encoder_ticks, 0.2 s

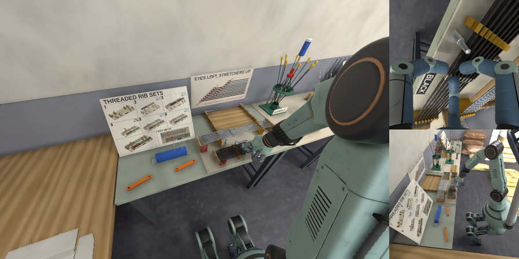R joints 38 7 127 52 27 -82, 376 -215 29, 36 1 -93, 93 1 36, 19, tips 0 -18 133, 15 9 133, -15 9 133. Torso joints 66. Base. Head -18 45. Camera 86 185 586, 67 -22 -71, -31 -95 0
2478,2127,3498,2636,2356,1116,19,0,-18,133,15,9,133,-15,9,133,66,0,0,2048,1843,2560

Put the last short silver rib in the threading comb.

2482,2114,3499,2618,2366,1132,20,0,-17,132,15,9,132,-16,9,133,66,0,0,2048,1844,2560
